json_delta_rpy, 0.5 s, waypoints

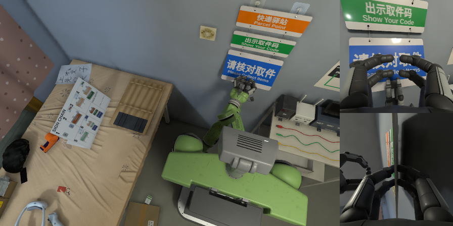R 625 2 352, 34 -2 94, 94 -3 -34, 0, tips 18 -6 146, 18 7 146, -18 7 145, -18 -6 146. L 564 6 453, 97 -23 11, -23 -97 0, 10, tips 18 13 130, 18 -13 131, -18 -13 130, -18 13 131. Base. Camera -159 133 1416, 38 20 -90, 32 -94 -7

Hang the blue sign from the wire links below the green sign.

{"right": {"position": {"x": 2.1, "y": -0.7, "z": -1.8}, "rotation": {"roll": 0.1, "pitch": -0.8, "yaw": 0.0}, "thumb": {"thumb_x": 0.0, "thumb_y": 25.8, "thumb_z": -16.8}, "index": {"index_x": 0.0, "index_y": -38.0, "index_z": -28.0}, "middle": {"middle_x": 0.0, "middle_y": -33.0, "middle_z": -21.0}, "ring": {"ring_x": 0.0, "ring_y": 34.9, "ring_z": -24.0}}, "left": {"position": {"x": -0.1, "y": 0.1, "z": 0.1}, "index": {"index_x": 0.0, "index_y": 0.1, "index_z": 0.1}, "middle": {"middle_x": 0.0, "middle_y": -0.8, "middle_z": 0.0}, "ring": {"ring_x": 0.0, "ring_y": -0.1, "ring_z": 0.1}}}
